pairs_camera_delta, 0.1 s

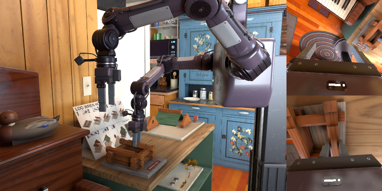R -34 246 1178, -6 99 10, 50 -5 87, 26. L -118 29 760, 1 99 15, 9 -15 99, 110. Base. Camera 499, -1 -99 -14

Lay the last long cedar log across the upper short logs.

R: position x=-1 y=+1 z=+2 rotation rx=+0.8 ry=+0.2 rz=-1.4 grip=-26 | L: position x=+0 y=+0 z=+0 rotation rx=-0.1 ry=+0.0 rz=+0.0 | base forward=+0 left=+0 turn_left=+0.0
